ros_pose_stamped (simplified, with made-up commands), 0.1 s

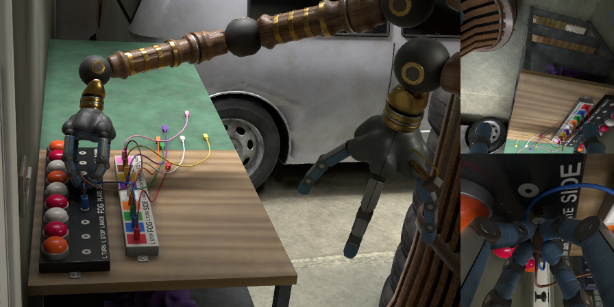R 847 -247 63, 10 57 -82, -60 69 41, 17, tips 0 -17 179, 18 0 178, 1 19 179, -19 0 179. L 395 367 322, 5 -20 -98, 53 83 -15, 195, tips 0 110 179, 110 0 179, 0 -110 179, -110 0 179. Base. Camera 892 1336 885, -23 -88 -42, -97 21 10
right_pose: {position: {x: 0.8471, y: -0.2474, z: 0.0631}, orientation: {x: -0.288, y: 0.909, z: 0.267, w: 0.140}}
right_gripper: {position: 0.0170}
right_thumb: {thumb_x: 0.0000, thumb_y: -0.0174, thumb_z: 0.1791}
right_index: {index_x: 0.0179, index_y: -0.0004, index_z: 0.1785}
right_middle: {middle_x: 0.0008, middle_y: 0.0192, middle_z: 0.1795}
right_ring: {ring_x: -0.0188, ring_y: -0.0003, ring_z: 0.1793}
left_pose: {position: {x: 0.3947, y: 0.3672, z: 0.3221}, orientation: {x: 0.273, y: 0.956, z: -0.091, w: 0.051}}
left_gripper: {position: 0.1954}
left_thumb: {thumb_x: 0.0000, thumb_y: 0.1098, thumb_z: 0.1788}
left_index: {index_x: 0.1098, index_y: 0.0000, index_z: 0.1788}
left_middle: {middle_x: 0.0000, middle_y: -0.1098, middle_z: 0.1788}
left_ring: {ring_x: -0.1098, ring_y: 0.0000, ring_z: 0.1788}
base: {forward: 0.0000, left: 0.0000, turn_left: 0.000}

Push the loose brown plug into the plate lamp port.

right_pose: {position: {x: 0.8475, y: -0.2441, z: 0.0602}, orientation: {x: -0.288, y: 0.909, z: 0.267, w: 0.140}}
right_gripper: {position: 0.0016}
right_thumb: {thumb_x: 0.0000, thumb_y: -0.0175, thumb_z: 0.1784}
right_index: {index_x: 0.0172, index_y: -0.0003, index_z: 0.1787}
right_middle: {middle_x: -0.0103, middle_y: 0.0052, middle_z: 0.1715}
right_ring: {ring_x: -0.0052, ring_y: 0.0098, ring_z: 0.1715}
left_pose: {position: {x: 0.3944, y: 0.3671, z: 0.3223}, orientation: {x: 0.273, y: 0.956, z: -0.091, w: 0.051}}
base: {forward: -0.0001, left: 0.0000, turn_left: 0.000}
